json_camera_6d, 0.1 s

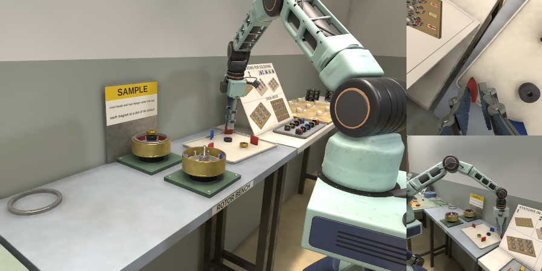R 105 -50 1219, -7 90 44, 21 44 -87, 17. Base. Camera 358, 4 -96 -29
{"arm": {"position": [0.105, -0.050, 1.219], "rotation": [0.976, -0.028, 0.218, 0.208, 0.442, -0.872], "gripper": 0.017}, "base": [0.000, 0.000, 0.000]}

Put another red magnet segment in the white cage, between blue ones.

{"arm": {"position": [0.105, -0.048, 1.220], "rotation": [0.976, -0.028, 0.218, 0.208, 0.443, -0.872], "gripper": 0.017}, "base": [0.000, 0.000, 0.000]}
